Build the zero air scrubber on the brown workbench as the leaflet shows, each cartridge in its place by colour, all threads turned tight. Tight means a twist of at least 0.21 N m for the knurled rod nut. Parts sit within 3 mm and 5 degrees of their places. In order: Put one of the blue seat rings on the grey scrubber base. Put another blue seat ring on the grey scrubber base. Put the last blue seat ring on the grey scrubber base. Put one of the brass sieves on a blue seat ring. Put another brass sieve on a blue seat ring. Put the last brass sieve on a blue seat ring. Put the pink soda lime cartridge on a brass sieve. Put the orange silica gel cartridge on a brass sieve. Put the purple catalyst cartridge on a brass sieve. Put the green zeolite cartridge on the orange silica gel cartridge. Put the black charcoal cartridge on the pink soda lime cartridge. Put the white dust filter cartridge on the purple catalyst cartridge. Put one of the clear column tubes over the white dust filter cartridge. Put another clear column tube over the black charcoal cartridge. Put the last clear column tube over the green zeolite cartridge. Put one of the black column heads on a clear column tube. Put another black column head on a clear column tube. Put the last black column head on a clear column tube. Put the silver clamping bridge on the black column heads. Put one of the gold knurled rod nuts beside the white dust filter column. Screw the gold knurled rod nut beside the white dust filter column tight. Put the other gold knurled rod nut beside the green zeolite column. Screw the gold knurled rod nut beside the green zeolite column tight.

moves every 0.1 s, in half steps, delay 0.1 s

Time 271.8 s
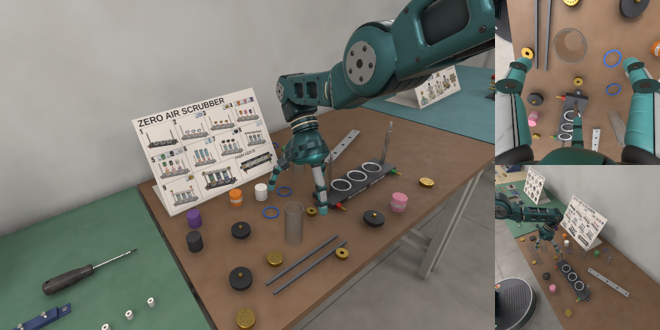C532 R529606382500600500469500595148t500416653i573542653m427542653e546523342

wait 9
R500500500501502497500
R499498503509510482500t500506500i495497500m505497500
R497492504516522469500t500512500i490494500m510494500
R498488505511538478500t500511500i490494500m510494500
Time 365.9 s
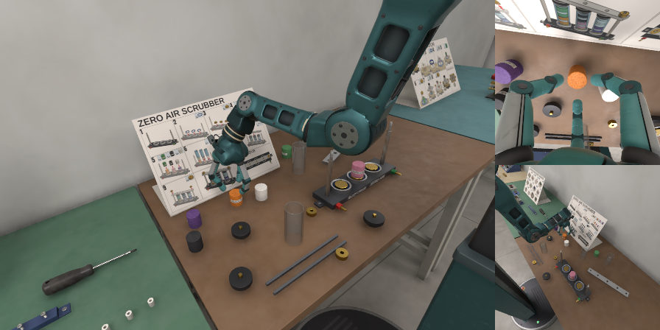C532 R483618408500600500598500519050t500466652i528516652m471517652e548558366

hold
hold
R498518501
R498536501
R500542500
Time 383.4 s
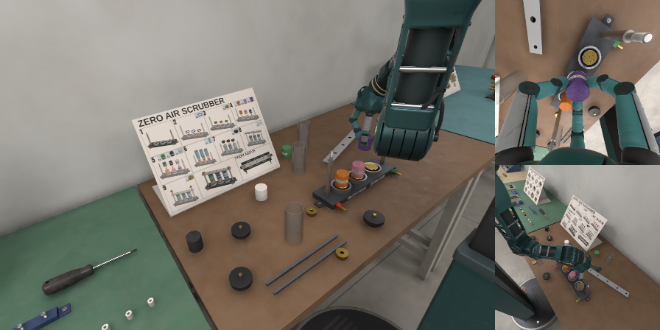C532 R587601433499600500549501413033t500475652i522513652m479512652e567560360

R532554506501508497500i489493495m512491494
R511554503i489493495m512491494
R503546501i489493495m512491494
R500526500i489493495m512491494
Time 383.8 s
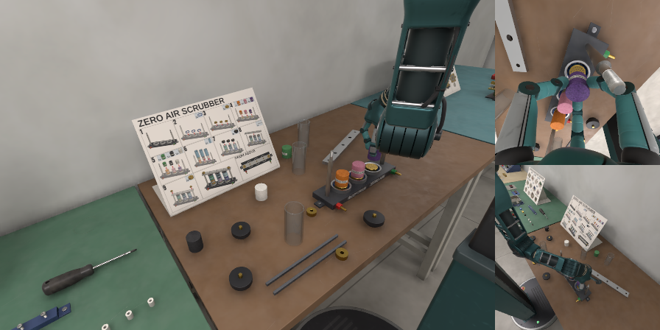C532 R594613434499600500544500410033t500475652i522513652m479512652e569560361

Rt500509497i491494496m510492496
R500500500t500508497i492495496m509493496
Rt500507497i493495497m508493496
Ri493495497m508493496
Ri493495497m508493496
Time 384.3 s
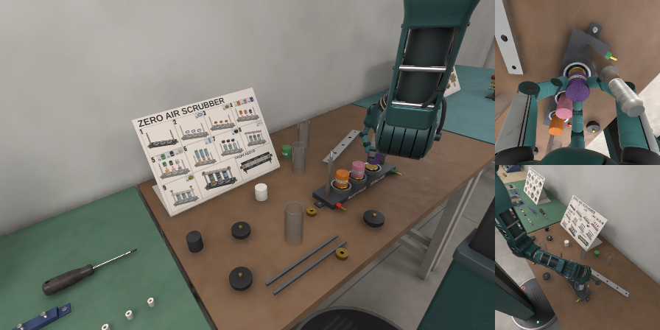C532 R594614434500600500544500410033t500475652i522513652m479512652e569560361

Ri493495497m508493496
Ri493495497m508493496
Ri493495497m508493496
Ri493495497m508493496
R500502500i493495497m508493496
R498510501i493495497m508493496
R497520499i493495497m508493496
R497522499i493495497m508493496
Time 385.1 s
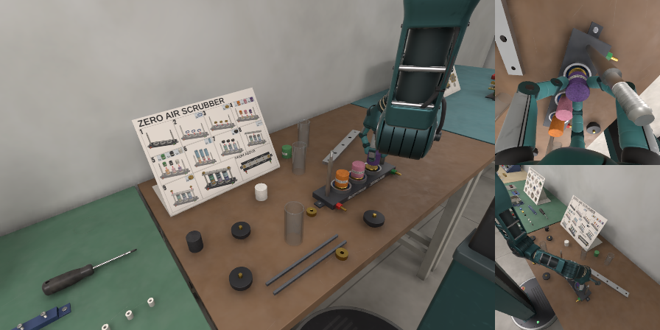C532 R594616434500600500544500410033t500475652i522513652m479512652e569560361

R500518500i493495497m508493496
Ri493495497m508493496
R500502500i493495497m508493496
Ri493494497m508493497
Ri493494497m508493497
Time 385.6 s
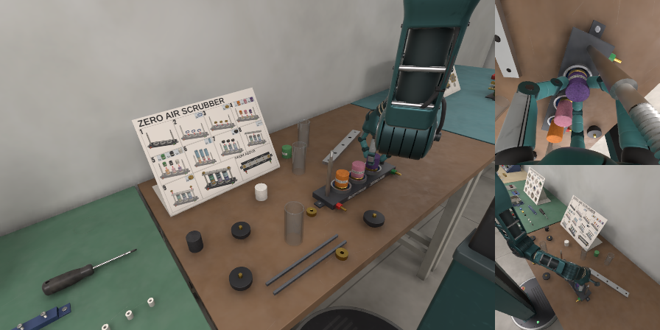C532 R594619434500600500544500410033t500475652i522513651m479512652e569560361

Rt500505498i495496498m506495497
Rt500502499i498499499m502498499
Rt500499500i501500500m499500500
Rt500499500i501501500
Rt500498500i501501500m498501500
Rt500498500i502501500m498501500
Rt500496500i503502500m496502500
Rm496502500
Rt500497500m496502500
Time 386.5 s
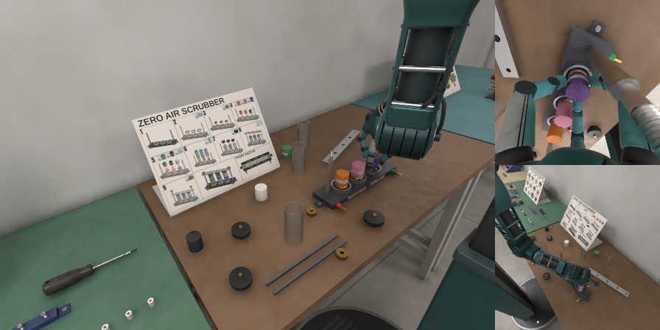C532 R594619434500600500544500410042t500470652i526515652m475514652e569560361

hold
Ri501501500
Ri501501501
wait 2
R500486500t500498501i501501500m499501500
R500472500
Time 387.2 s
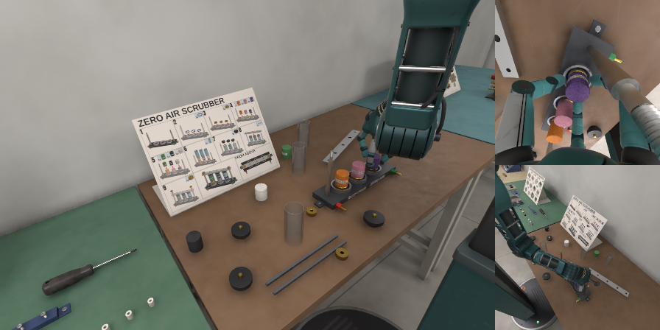C532 R594619434500600500544500410048t500468652i528516653m472516652e569560361

R500462500t500499500
R496456502
R478450514500494500500
R454446528500486500500
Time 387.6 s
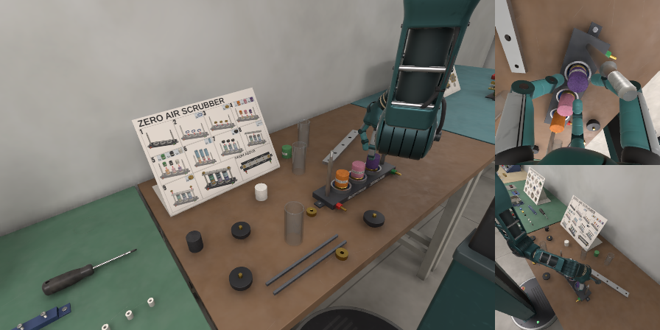C532 R594611434500600500544500410050t500467652i529517653m471517653e569560361

R428442544500478500500
R408444556498472501500
R397452562498470501500
R393464564500472500500
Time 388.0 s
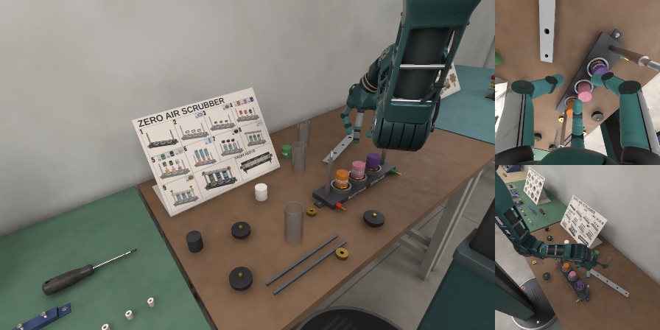C532 R579599443500600500557500418050t500467652i529517653m471517653e569559368

R392480565500474500500
R390498566501474502500
R390516566501476502500
R392534565501480502500
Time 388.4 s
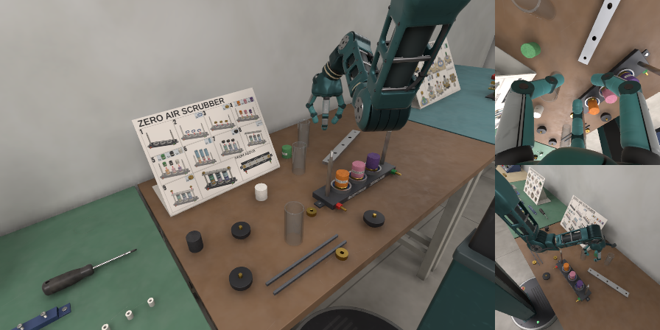C532 R555594457501600500573499432050t500467652i529517653m471517653e565555382

R400548560501484502500
R415560553501486502500
R442566536502490504500
R472568519
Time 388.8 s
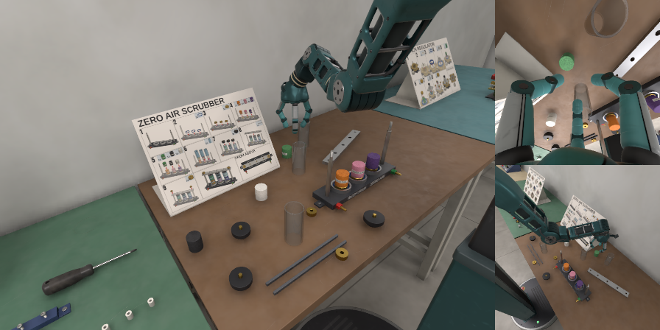C532 R533604470501600499582498442050t500467652i529517653m471517653e557548396

R492562506503500501500
R500548500
R502528499
hold
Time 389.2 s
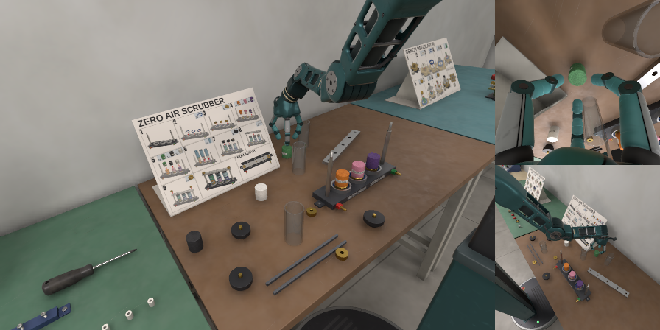C532 R529617473500600499583499444050t500467652i529517653m471517653e555545400

R503502501
hold
hold
hold
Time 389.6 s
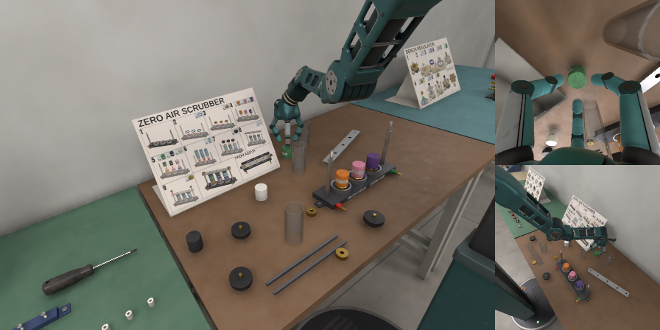C532 R529618473500600500582500443050t500467652i529517653m471517653e555545400

hold
R500518500
R500538500
R501544502
R501536502
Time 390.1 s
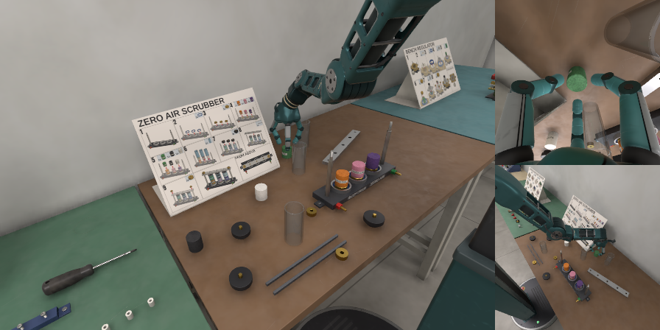C532 R529622473500600500582500443050t500467652i529517653m471517653e555544401

R501522502
hold
hold
hold
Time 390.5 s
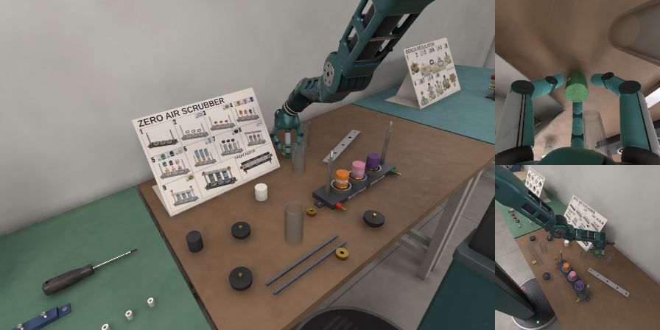C532 R530627473500600500582500443050t500467652i529517653m471517653e554542404

Rt500505500i495497500m504497500
hold
Rt500505500m504497500
Rt500504500i495497500m505497500
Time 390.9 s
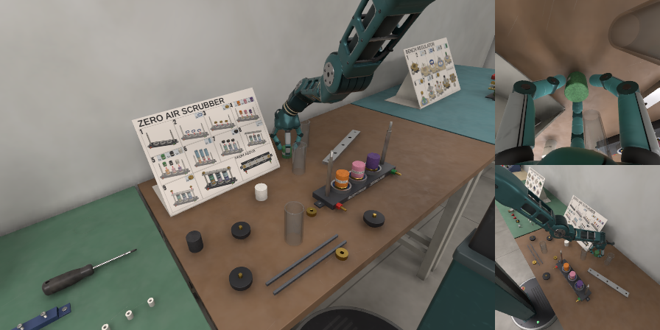C532 R530627473500600500582500443043t500471652i526515653m474515653e554542404

Rt500504500i495497500
Rt500505500i495497500m505497500
Rt500501500i498499499m502499499
Rt500505498i493496497m507496497
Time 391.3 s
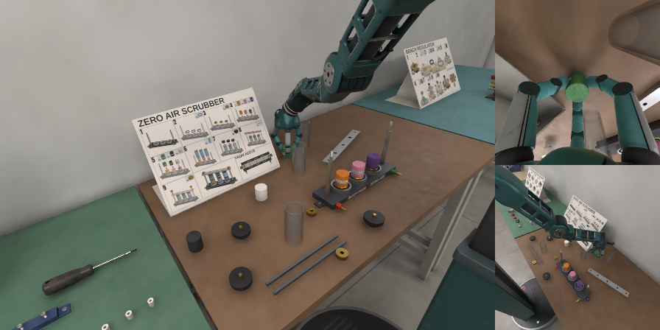C532 R530627473500600500582500443035t500474653i522513653m477513653e554542404

Rt500509496i488493494m512493494
Rt500511495i486492493m515492493
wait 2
R499486498
R500472500
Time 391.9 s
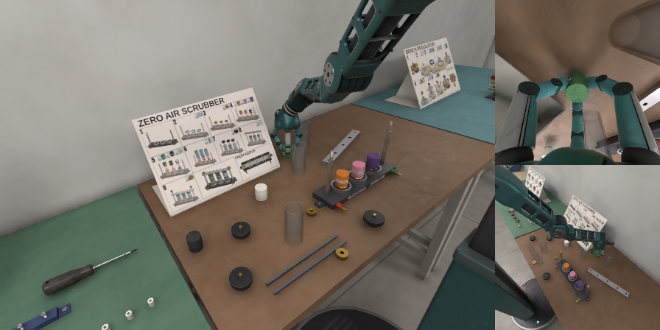C532 R530627473500600500582500443033t500475652i521512652m478512652e554542404

R500462500
R502450499
R504434491
R511420481
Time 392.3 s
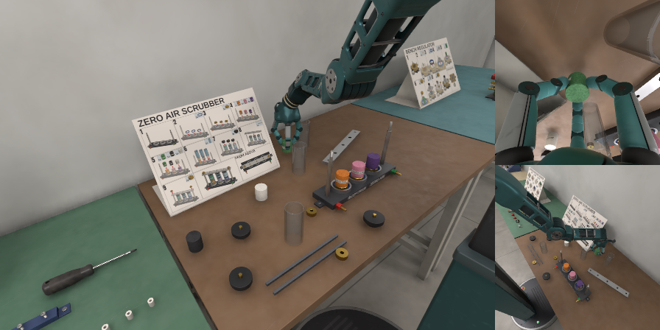C532 R530619473500600500582500443033t500475652i521512652m478512652e555545400

R524416459500502500500
R535418437500504500500
R545422421497506499500
R549428412497506499500
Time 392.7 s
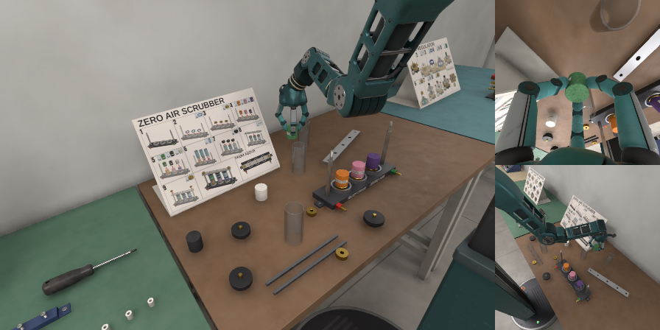C532 R534601465500600501582501442033t500475652i521512652m478512652e558552389

R553440406497508499500
R557454401497510499500
R555472402497510499500
R552486408497510499500
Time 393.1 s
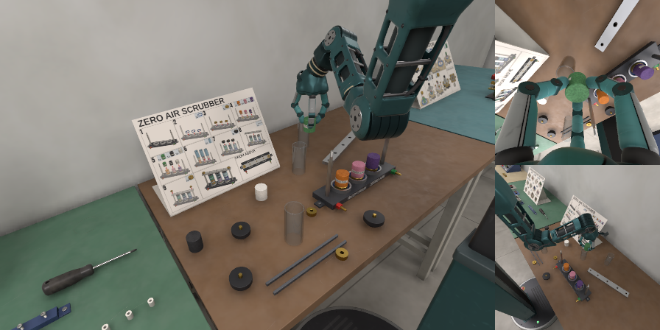C532 R546588444500600501578501437033t500475652i521512652m478512652e563558373

R540498428497510499500
R527504452497508499500
R523510461497506499500
R524514459500508500500
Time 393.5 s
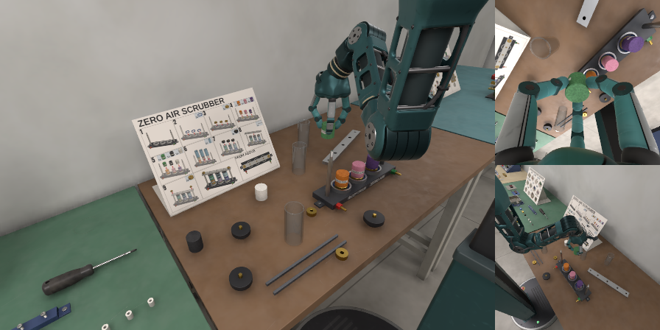C532 R555586428500600500573500432033t500475652i521512652m478512652e564560358

R531524446500510500500
R538536433500514500500
R529550447500512500500
R515560472499506498500
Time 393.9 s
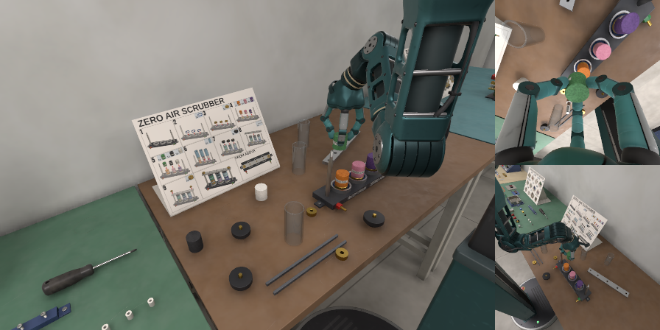C532 R561591417499600500567501426033t500475652i521512652m478512652e562560344

R504556491
R502546499
R501528502
hold
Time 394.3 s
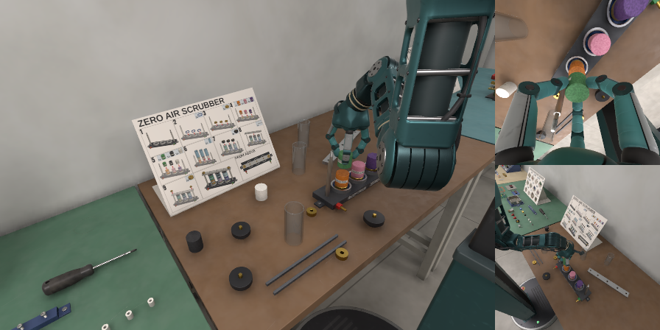C532 R563604413500600500565500424033t500475652i521512652m478512652e560559337

hold
hold
hold
hold
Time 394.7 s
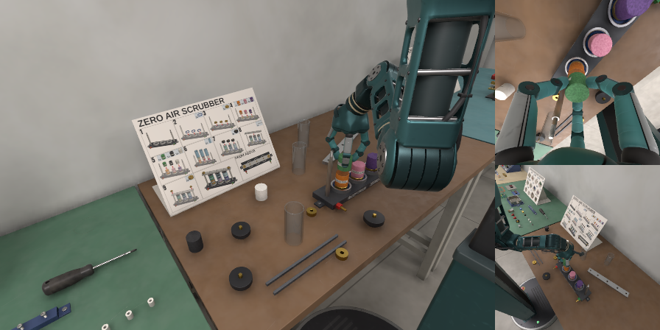C532 R564604413500600500565500424033t500475652i521512652m478512652e560559336

hold
hold
R498510501
R498518501m513491494
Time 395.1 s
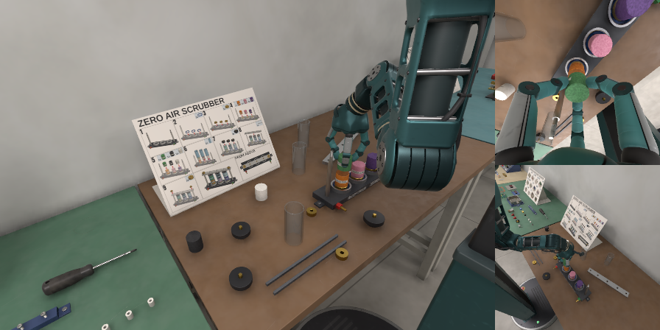C532 R563604413500600500565500424033t500475652i521512652m478512652e560559336

R498520501
R498516501
R500508500
hold
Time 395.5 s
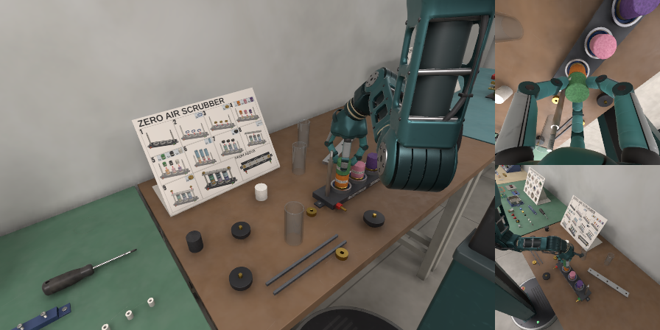C532 R563608413500600500565500424033t500475652i521512652m478512652e560559336

R500500500
Rm513491494
Rt500508497i490494496m510493496
Rt500503499i497498499m503498499
Rt500499500i501500500m499500500
Rt500499500m499501500
Rt500498500i501501500m499501500
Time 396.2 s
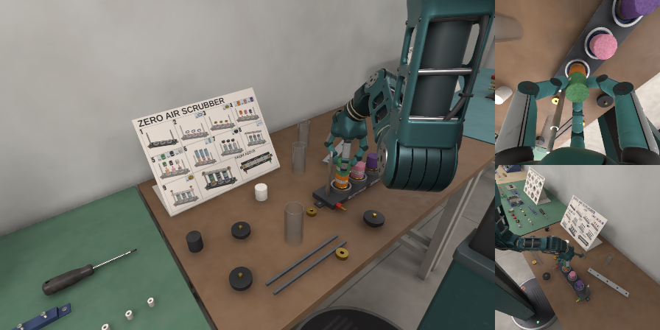C532 R563608413500600500565500424036t500473652i522513652m477513652e560559336

Rt500498500i502501500m498501500
Rt500495500i505503500m496502500
Rt500496500i505503500m496502500
hold
Rt500499500
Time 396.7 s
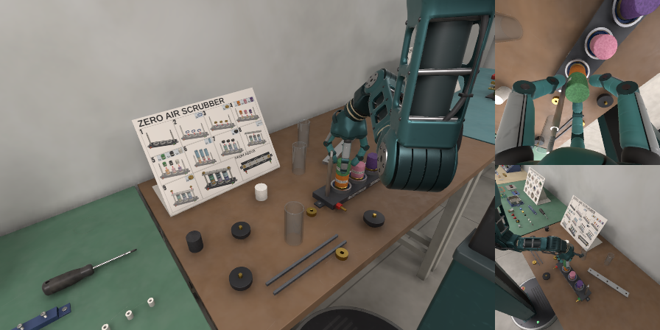C532 R563609413500600500565500424046t500469652i527515652m473516653e560559336

hold
hold
R500488500t500499500i501501500m499501500
R500472500
R500458500t500499500
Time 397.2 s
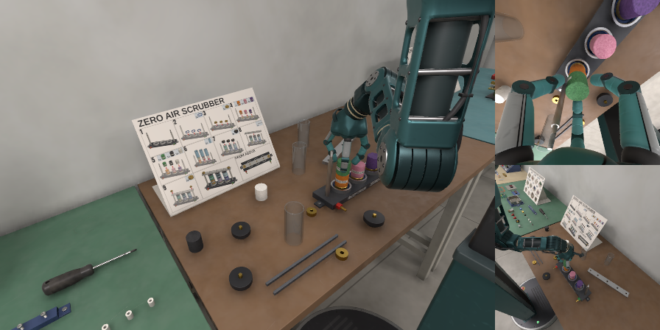C532 R563606413500600500565500424049t500467652i529516653m472516653e560559336

R500446500
R497428499
R489416497498494501500
R468426485498482501500
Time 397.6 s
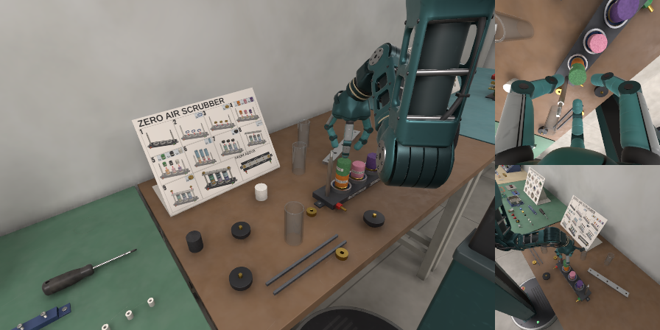C532 R563593413500600500566500425050t500467652i529517653m471517653e560559339

R444446475500472500500
R419468465500458500500
R401488456498448501500
R395500453498444501500
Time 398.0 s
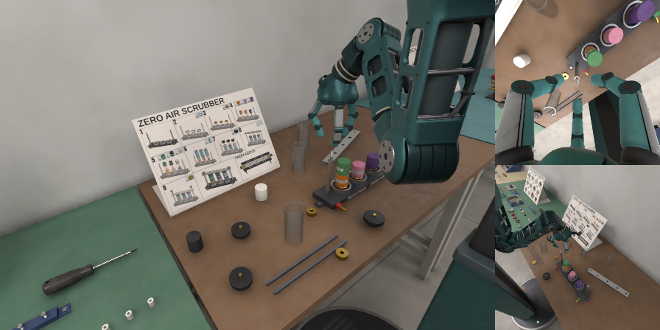C532 R549583407501600501583500444050t500467652i529517653m471517653e563560341

R395508453498442501500
R393514454499442503500
R390520453499442503500
R387528450499444503500
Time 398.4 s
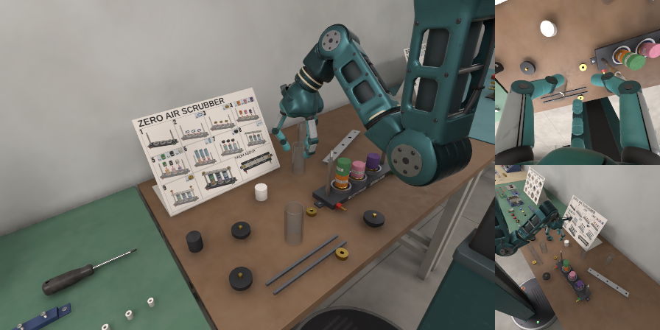C532 R525584396501600501599499484050t500467652i529517653m471517653e568560342

R384536449497448504500
R384542449497454504500
R387550450499458503500
R389556451499464503500
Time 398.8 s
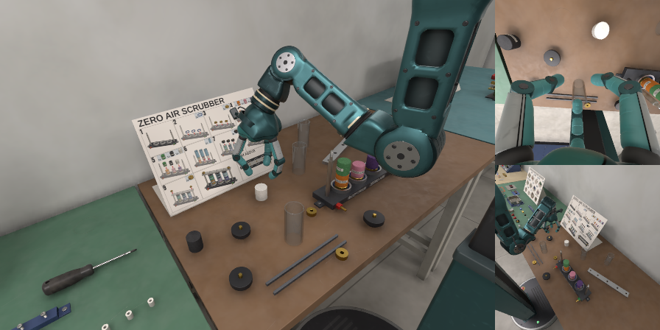C532 R500593385501600501598499522050t500467652i529517653m471517653e566560350

R392560452499468503500
R393564454497472504500
R394566455497476504500
R399564457499480503500
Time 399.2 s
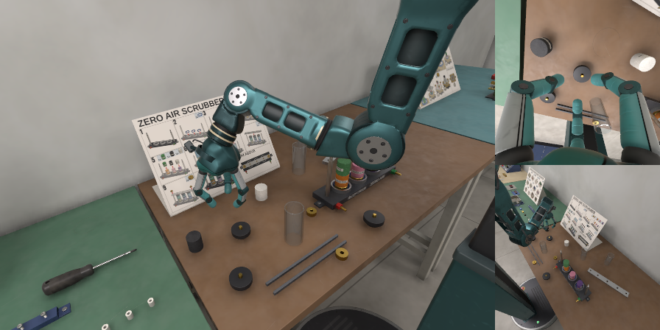C532 R477606375501600500590499544050t500467652i529517653m471517653e554560356

R409560459499482503500
R431546470499488503500
R454530481499494503500
R478514491499496503500
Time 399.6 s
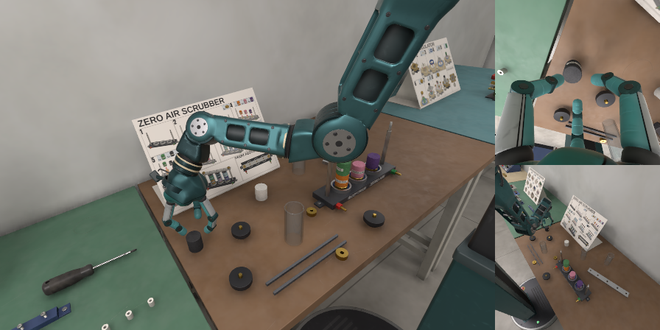C532 R460617367501600500584499554050t500467652i529517653m471517653e539556359

hold
hold
hold
hold
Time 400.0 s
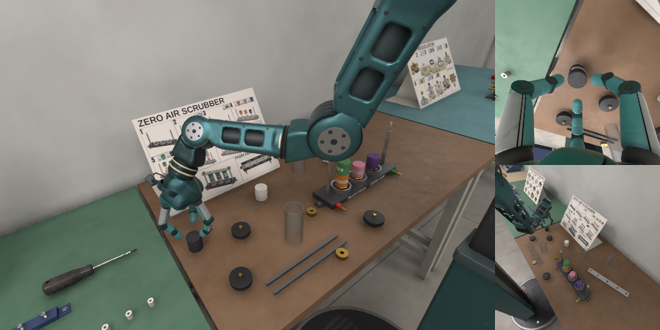C532 R458618366500600500584500555050t500467652i529517653m471517653e536556359

hold
hold
R500520500
R500538500
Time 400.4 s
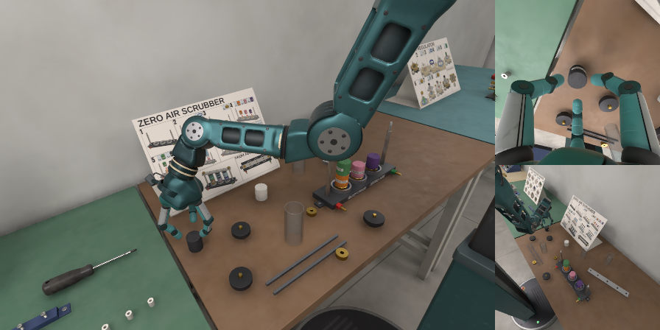C532 R458618367500600500584500555050t500467652i529517653m471517653e536556359

R498542501
R498536501
R500522500
hold
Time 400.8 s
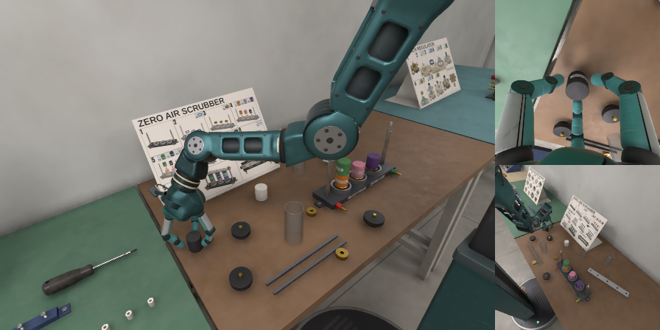C532 R458627367501600500584500555050t500467652i529517653m471517653e534555360

hold
hold
Rt500502500i497498500m503498500
Rt500504500i495497500m505497500
Rt500504500
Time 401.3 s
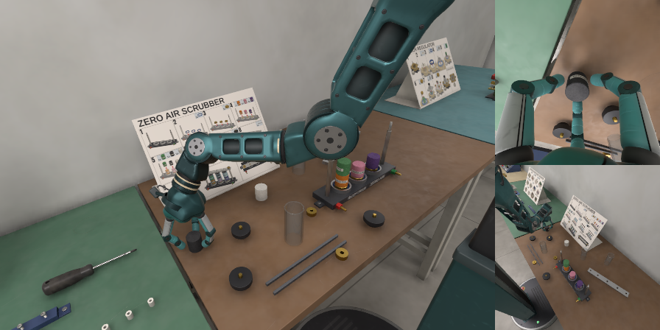C532 R458627367500600500584500555047t500468652i527516653m473516653e534555360

Rt500504500i495497500m505497500
Rt500504500i495497500m505497500
Rt500504500i495497500m505497500
Rt500502501i499500500m501500500
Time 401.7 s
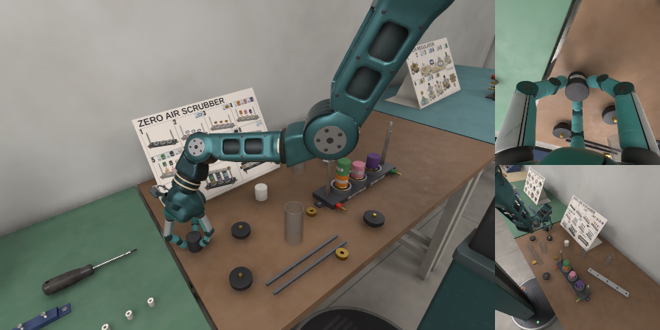C532 R458627367500600500584500555035t500473653i522513653m478513653e535555360

Rt500503498i494497497m506497497
Rt500507497i489494495m511494495
Rt500511496i485491493m515491493
Rt500510496
hold
